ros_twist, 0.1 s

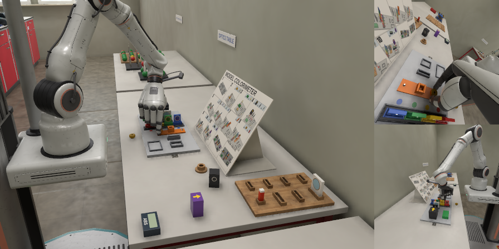R 404 210 40, -1 0 -100, -26 -97 0, 10, tips 20 44 178, 22 86 179, 9 63 99, -14 58 88, -31 58 79. Base. Camera 245 -1022 592, 21 89 -40, 97 -23 -1

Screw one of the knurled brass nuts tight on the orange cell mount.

twist: {linear: {x: 0.000, y: 0.000, z: 0.000}, angular: {x: 0.00, y: 0.00, z: 0.00}}
gripper: {position: 0.015}
thumb: {thumb_x: -0.015, thumb_y: -0.006, thumb_z: 0.000}
index: {index_x: 0.000, index_y: 0.000, index_z: 0.000}
middle: {middle_x: 0.000, middle_y: 0.000, middle_z: 0.000}
ring: {ring_x: 0.000, ring_y: 0.000, ring_z: 0.000}
little: {little_x: 0.000, little_y: 0.000, little_z: 0.000}
cmd_vel: {linear: {x: 0.000, y: 0.000}, angular: {z: 0.00}}
